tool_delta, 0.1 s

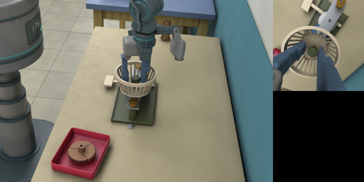R 47 652 922, 0 100 0, 99 0 16, 39. Camera 771, 3 60 80, 100 -5 0

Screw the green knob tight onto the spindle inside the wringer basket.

R508498500500500440500
